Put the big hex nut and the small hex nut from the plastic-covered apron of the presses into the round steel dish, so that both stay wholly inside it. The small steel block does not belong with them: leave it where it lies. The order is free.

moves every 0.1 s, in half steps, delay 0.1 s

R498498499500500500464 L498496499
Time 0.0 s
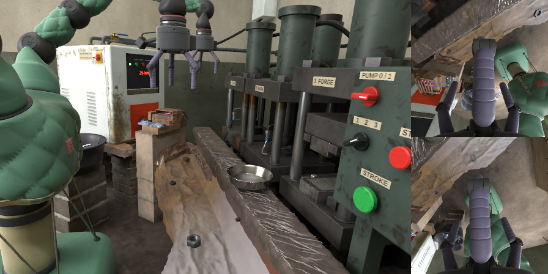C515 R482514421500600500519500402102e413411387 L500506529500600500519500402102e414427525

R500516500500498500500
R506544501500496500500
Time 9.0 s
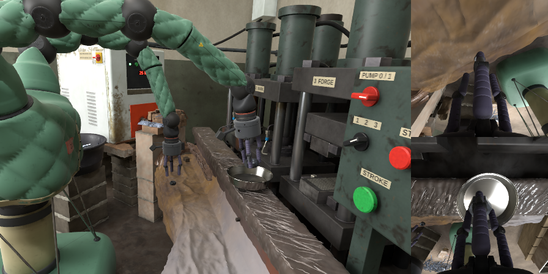C515 R544574452520598504568489428041e460473419 L470618529504600501524500403050e429479538

R502524497503502499500 L499540497
R502538497 L499556497
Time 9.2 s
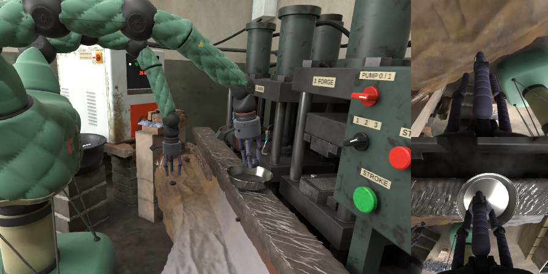C515 R544574452520598504568489428041e460473419 L470618529504600501524500403050e429479538

R504542497 L499556497
R503536499 L500544500
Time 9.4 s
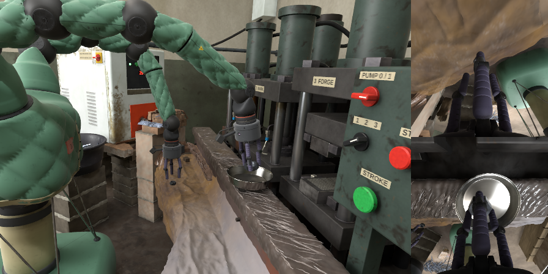C515 R544578452520598505568490427041e460478419 L470624529503600501524500403050e429486538

R501528498 L500534500e511538501
R500516500
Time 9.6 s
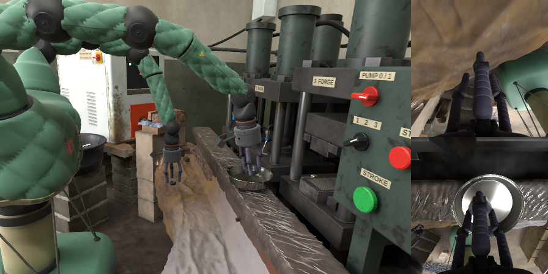C515 R545581452520598505568490427041e461479419 L470627529503600501524500403050e430488538

hold
L498502499500498500500
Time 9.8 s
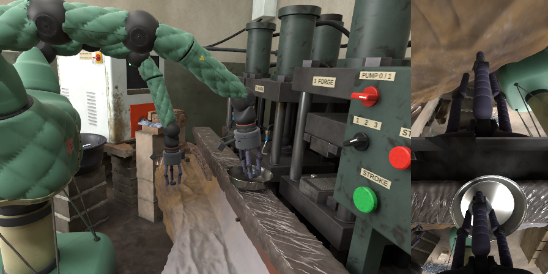C515 R545583452520598505567490427041e461481419 L470630529503600501524500403050e430490538

R498498499500500500510 L498498499500498500464
hold
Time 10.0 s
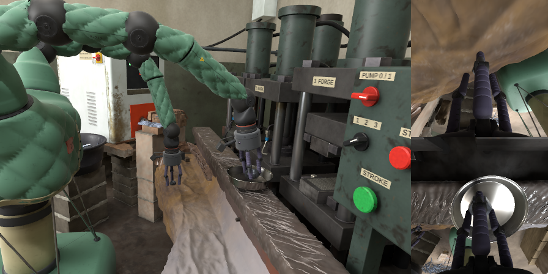C515 R545583452520598505567490427041e461481419 L470630529503600501524500403050e431490538

hold
hold
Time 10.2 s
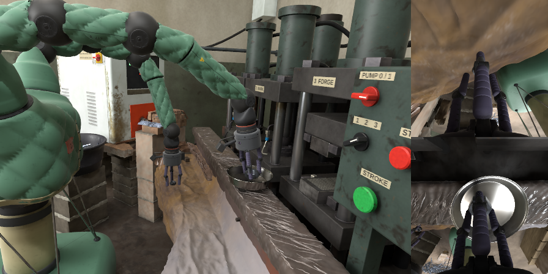C515 R545583452520598505567490427049e461482419 L470630529503600501525500403046e431490538

hold
hold
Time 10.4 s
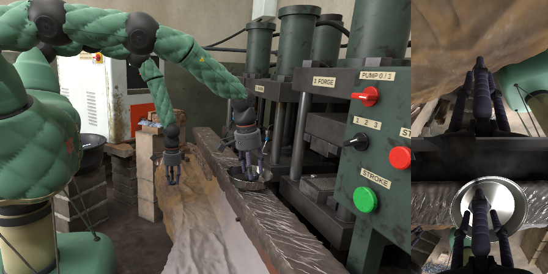C515 R545583452520598505567490427051e461482419 L470630529503600501525500403025e431490538

hold
hold
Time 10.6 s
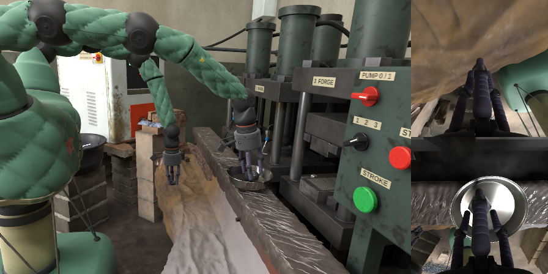C515 R545583452520598505567490427051e461482419 L470630529503600501525500403024e431490538

hold
R493468496 L500468496
R490440490501500498519 L504438489
R481410469 L517404470499500497500
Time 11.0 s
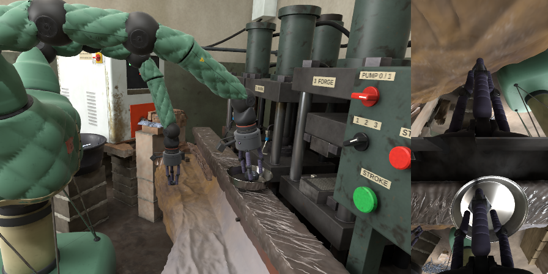C515 R545583452520598505568490427051e461481419 L470630529503600501525500403024e431490538

R469400444 L531390449498500495500
R459412413 L546394425498500495500
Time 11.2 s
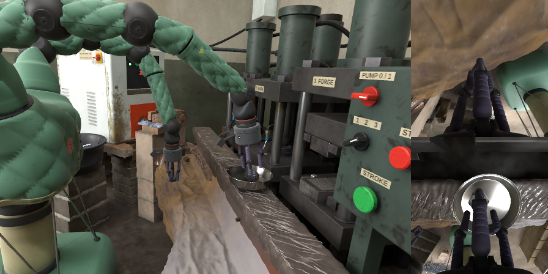C515 R544577450521598505567489427051e460474417 L471623527504600501525500403024e431484537

R451430390499500502500 L559402409497500494500
R447450377 L568412398497500494500
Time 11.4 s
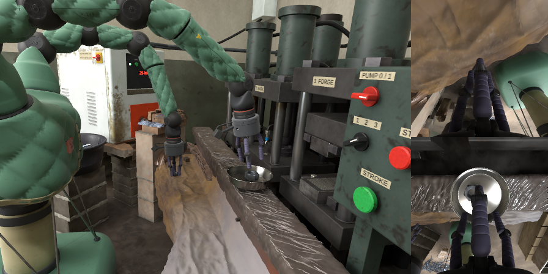C515 R541569445521598505567489427070e458465412 L475615522506600500525499403024e431476534

R445462369 L572418396498500492500
R446466367 L574420392496500491500
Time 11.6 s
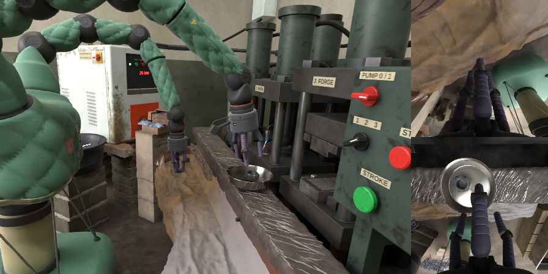C515 R536564433521598505567489427070e454455402 L481606513508600500525498403024e434469526

R447468365 L574420392497498489500
R446470367 L574420392495498488500
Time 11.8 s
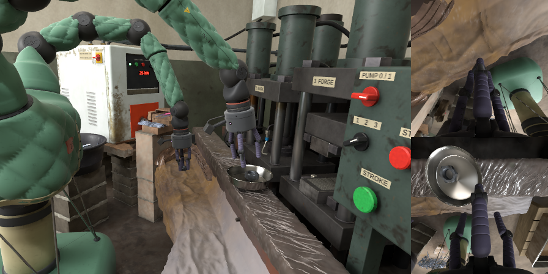C515 R533562425521598505568489427070e453452398 L486602506509600499525497403024e435467523

R447470372 L574420392497498489500
R454474390 L575422390495500488500
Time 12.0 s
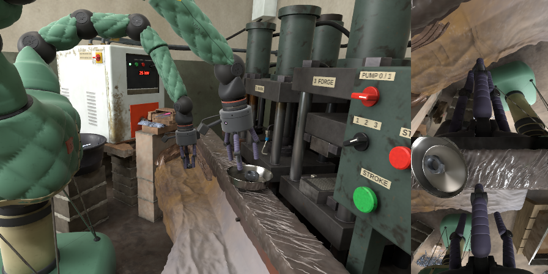C515 R528560412521598505568489427070e447445388 L493594496513599498526495403024e436462514

R463478411 L576426391496500491500
R474484440 L579432391494500490500
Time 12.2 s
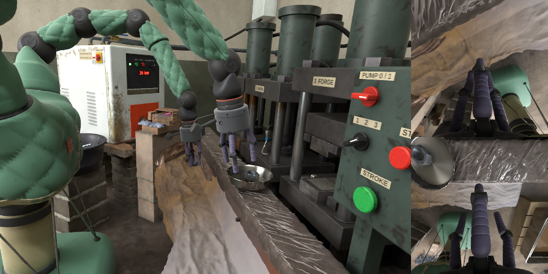C515 R525558405521598505568489427070e446444385 L497590490515599498526494404024e436461511

R485490464 L582438390496498491500
L586444390495498488500
